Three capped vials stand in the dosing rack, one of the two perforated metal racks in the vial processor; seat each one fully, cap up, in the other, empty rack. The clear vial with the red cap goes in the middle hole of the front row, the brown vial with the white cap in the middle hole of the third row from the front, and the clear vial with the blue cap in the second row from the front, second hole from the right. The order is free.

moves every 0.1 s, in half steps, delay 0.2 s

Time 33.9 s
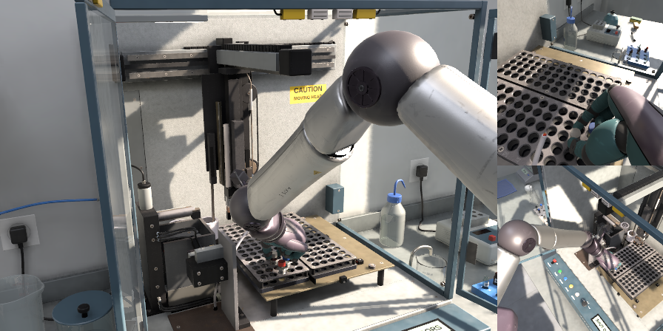C516 R510611464476586546589500545004t515533624i516558626m507545562r490543556l478542551e537512369

Rt500494500i499507499m500500502r500499501l500499501
Rm500497504r500498504l500500503
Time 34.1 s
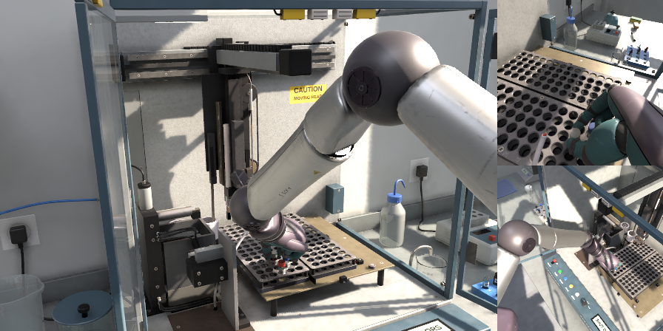C516 R510611464476586546589500545006t516531624i516560626m507545562r490543556l478542551e537512369

Rt500499500m500499505r500499503l500499504
Rt499501500i500501500m499499508r500499507l501497504
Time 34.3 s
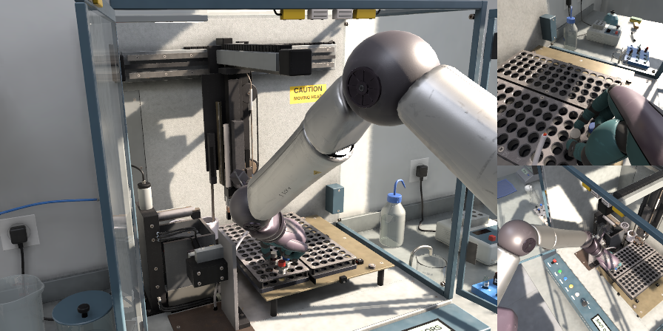C516 R510611464476586546589500545012t516528624i515564626m507545563r490542557l478541552e537512369

Rl501498504
Ri500499500m500500505l501499504
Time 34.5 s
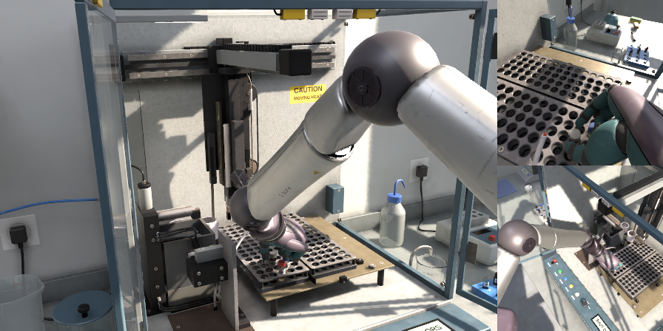C516 R510611464476586546589500545013t516527624i515566625m507544567r490541560l478541554e537512369

Rm500500502r500500502
Rm500500502r500500502
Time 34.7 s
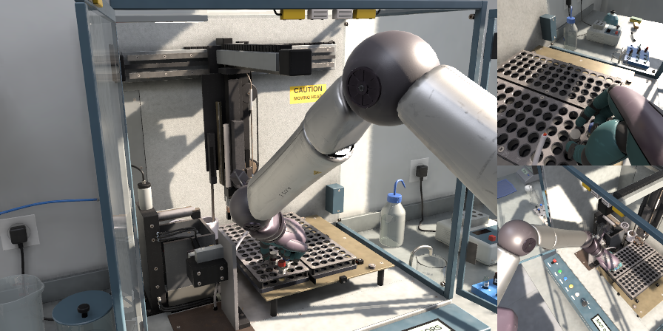C516 R510611464476586546589500545012t515528624i515567625m506543571r490540564l478539557e537512369

Rm500500502l500500501
hold
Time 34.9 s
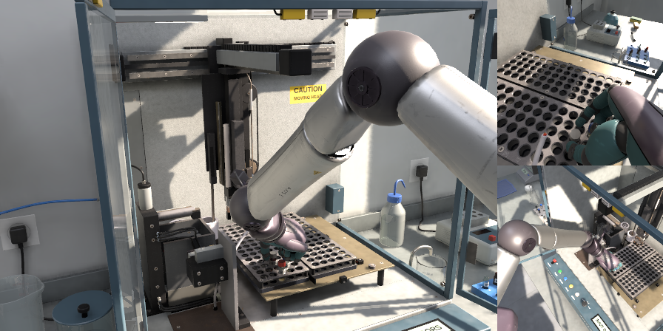C516 R510611464476586546589500545012t515528624i515566625m506543574r490540566l479539559e537512369

hold
R502480498
R505462493
R516442478
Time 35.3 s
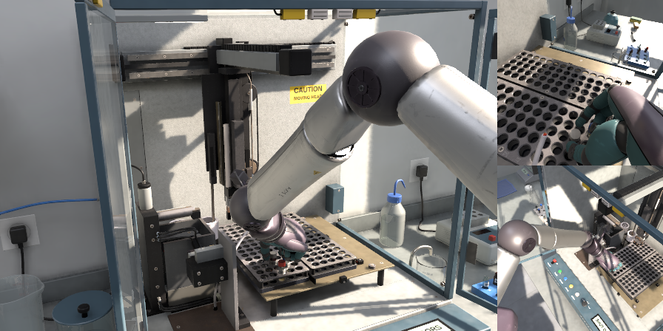C516 R510611464476586546589500546012t515528624i515566625m507543574r490541566l478539559e537512369

R529434457
R546436432e525422445
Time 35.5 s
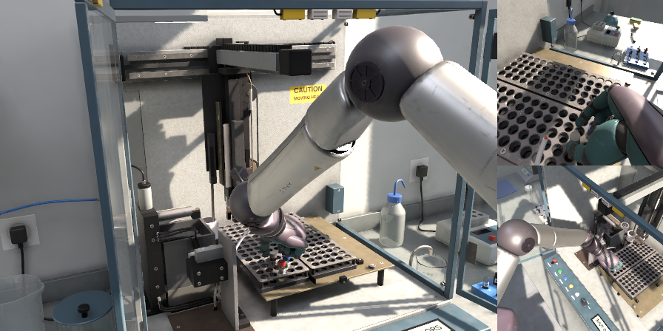C516 R511607464476585546589500546012t515528624i515566625m507543574r490541566l478539559e538509368

R558444411e526418435
R566452403e529420428
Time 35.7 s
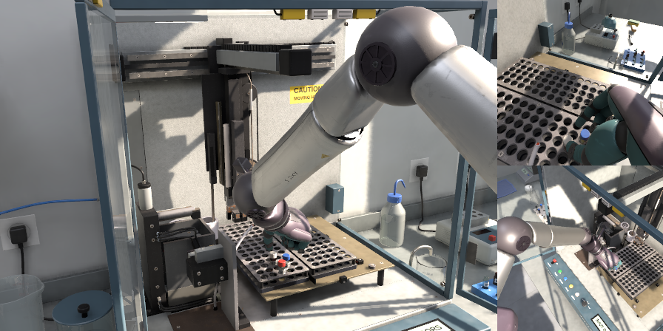C516 R514602460476585546589500546012t515528624i515566625m507543574r490541566l478539559e540503364

R566458403
R555466418
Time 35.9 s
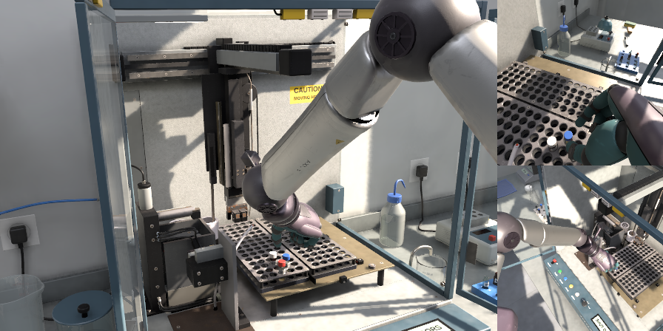C516 R518598453476585546589500546012t515528624i515566625m507543574r490541566l478539559e543496359

R543474437
R526486461
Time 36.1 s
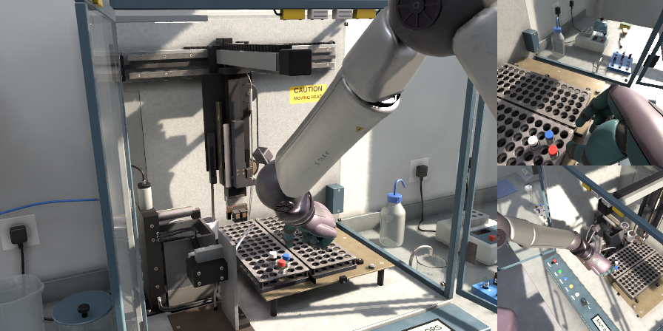C516 R523595446476585546589500546012t515528624i515566625m507543574r490541566l478539559e545491354

hold
R506496490
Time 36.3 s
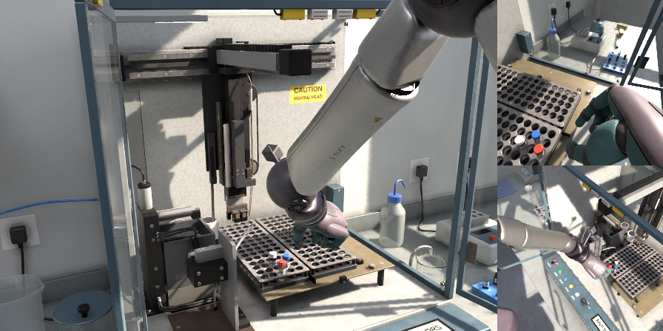C516 R526594442476585546589500546012t515528624i515566625m507543574r490541566l478539559e547488351

R503498495
hold
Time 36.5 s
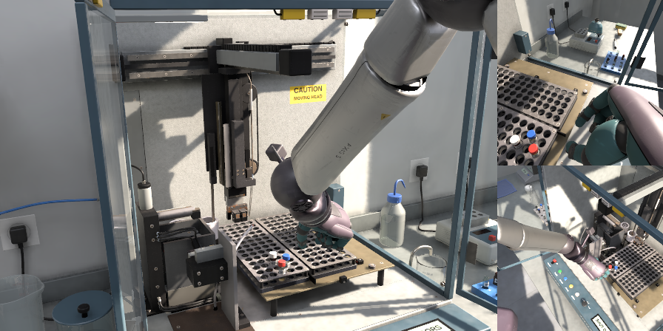C516 R527594441476585546589500546012t515528624i515566625m507543574r490541566l478539559e548488350

hold
hold
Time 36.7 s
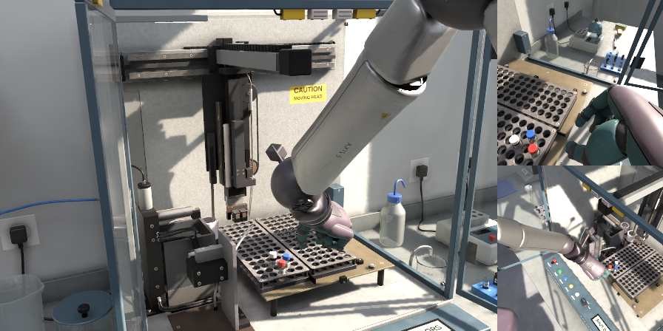C516 R527594441476585546589500545012t515528624i515566625m507543574r490541566l478539559e548488350

hold
hold
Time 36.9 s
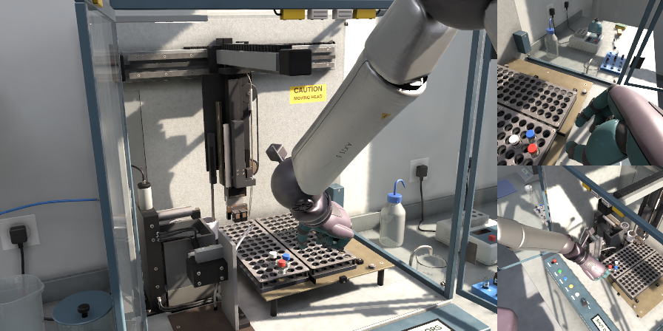C516 R527594441476585546589500545012t515528624i515566625m507543574r490541566l478539559e548488350

hold
hold
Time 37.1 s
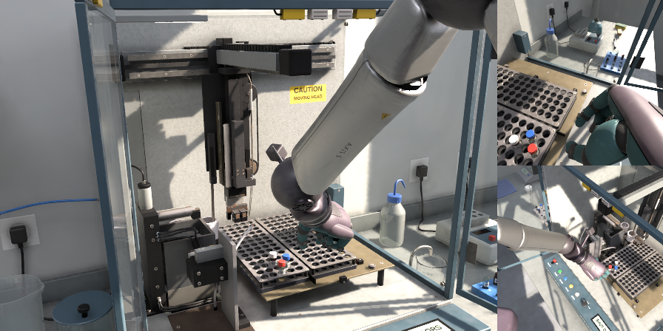C516 R527594441476586546589500545012t515528624i515566625m507543574r490541566l478539559e548488350

hold
hold
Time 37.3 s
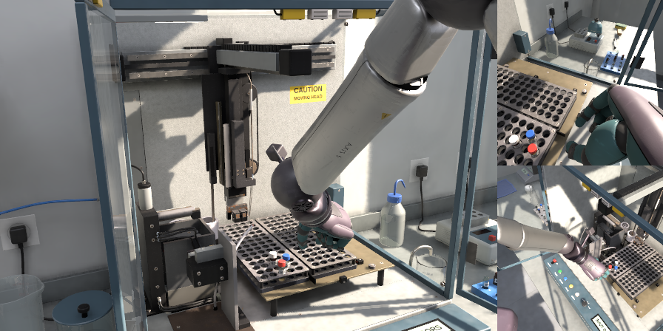C516 R527594441476586546589500545012t515528624i515566625m507543574r490541566l478539559e548488350

done
